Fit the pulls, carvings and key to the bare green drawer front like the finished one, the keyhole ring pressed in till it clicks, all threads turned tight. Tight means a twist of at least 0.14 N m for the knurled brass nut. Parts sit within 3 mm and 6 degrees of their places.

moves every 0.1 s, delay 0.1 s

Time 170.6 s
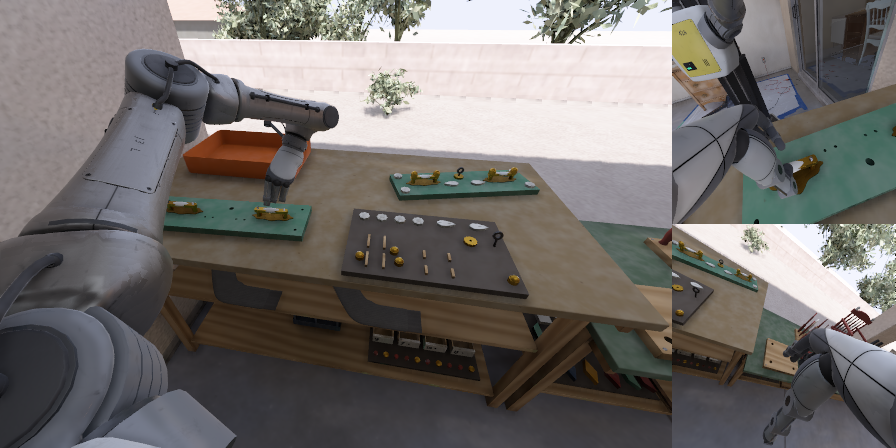C539 R652555270500600500549500587103t509490633i525612635m507613635r489613631e609484166 L454598401465594504508499600013t516469622i518429624m506453580r489456571e434523356 E529539

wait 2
L500499499t500500501i500499501m500500501
Lt498506506i500491507m500499511
Lt496520512i500478511m499490532
Lt494533510i503468509m499460549
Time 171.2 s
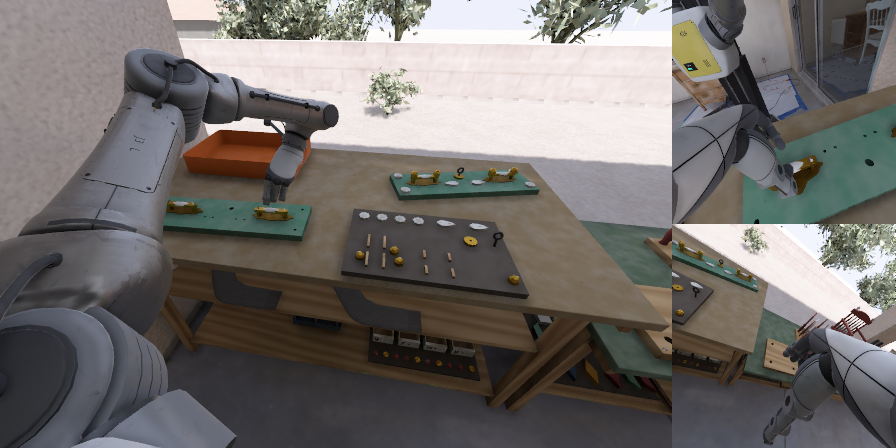C539 R652555270500600500549500587103t509490633i525612635m507613635r489613631e609484166 L454597401465594504508499600020t515473627i518422630m506453588r489456571e435523356 E529539

Lt494532504i504473503m499445541
Li507485499m501449519
Lt499509498i505494499m501471503
hold
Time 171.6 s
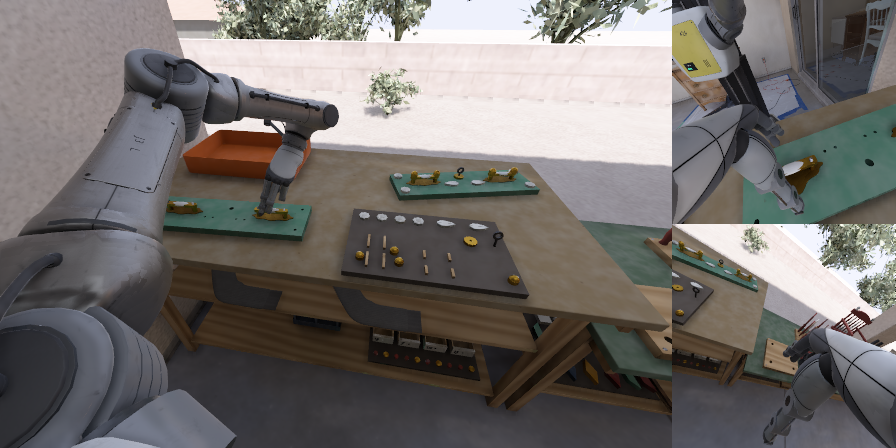C539 R652555270500600500549500587103t509490633i525612635m507613635r489613631e609484166 L454597401465594504508499600100t509508634i524390636m506395636r489456571e435523356 E529539

hold
L499493499500497500500t501495501i501502501m501504500
L501488499500492499500t501491501i500506501m501508500
L507488497501483497500t502489500i500509500m500511500
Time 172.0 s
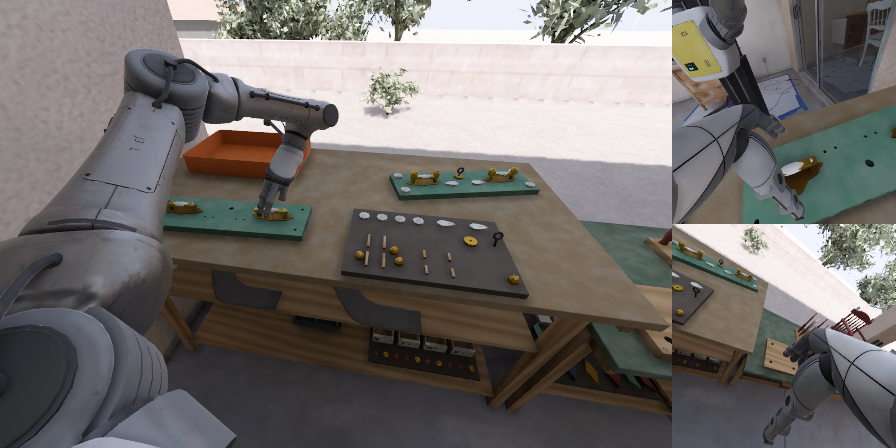C539 R652555270500600500549500587103t509490633i525612635m507613635r489613631e609484166 L454596401465594503505499600101t509507634i526389635m507391635r489456571e434523356 E529539

L515492494501474496500t502490500i500507499m500511500
L521495492501468496500t502490500i500505498m500511500e500500500
L525497490501465495500t502490500i500505499m500510500e494496497
L527497489502463494500t502490500i500507500m500510500e485493495
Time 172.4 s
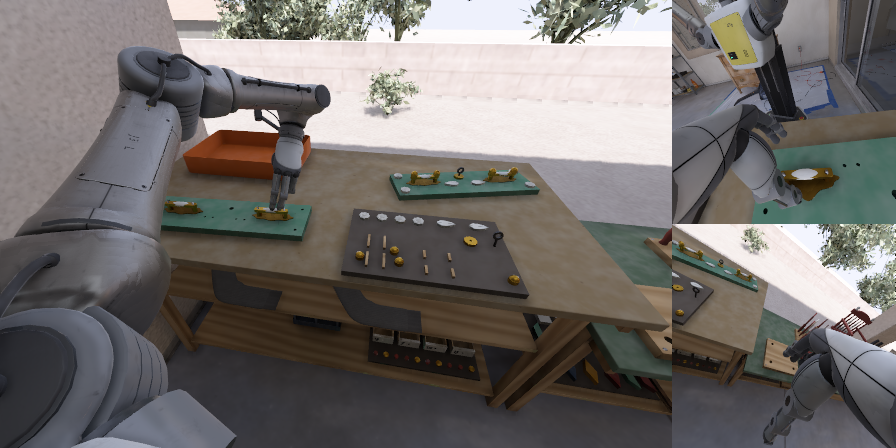C539 R652554270500600500549500587103t509490633i525612635m507613635r489613631e609484166 L461593398471595491466498594074t511493634i525400635m507405635r489456571e432521355 E529539

L526498488503463495500t502490500i500509500m500510500
L526499487503463495500t502490500i500510500m500511500e466497489
L527499487504463495500t502491500i500511500m500511500e459501486
L527499488505463495500t501491500i500511500m500510500e460498483
